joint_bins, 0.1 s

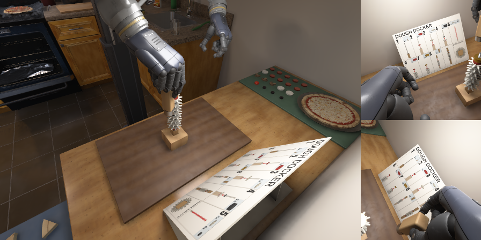R joints 32 90 -92 82 77 -53 22, 594 -73 348, 0 0 -100, 85 53 0, 11, tips 17 29 124, 16 64 125, 7 45 63, -10 43 56, -22 42 51. L joints 80 80 -101 120 63 -44 56, 440 192 316, 0 -41 -91, -100 0 0, 30, tips 16 -16 107, 16 -78 108, 6 -44 74, -10 -40 66, -22 -39 59. Torso joints 744. Base. Camera 878 -225 584, -57 39 -72, 55 84 2

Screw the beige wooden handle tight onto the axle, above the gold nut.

128 128 132 130 135 125 118 0 128 128 128 128 128 128 128 128 128 128 128 128 128 128 128 128 127 128 128 127 128 128 78 128 128 128 128 128 128 128 128 128 128 128 128 128 128 128 129 128 128 128
